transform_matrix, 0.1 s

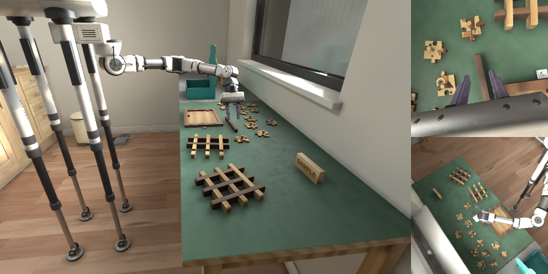R 796 -278 880, -4 -45 -89, -100 9 -1, 39. Base. Camera 398 -1180 1254, 24 86 -45, 96 -27 1
matrix: -0.087 -0.996 -0.035 0.796 -0.887 0.094 -0.452 -0.278 0.454 -0.008 -0.891 0.880; gripper: 0.039
base: 0.000 0.000 0.000

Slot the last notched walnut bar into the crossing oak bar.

matrix: -0.088 -0.996 -0.035 0.795 -0.887 0.094 -0.452 -0.278 0.454 -0.008 -0.891 0.876
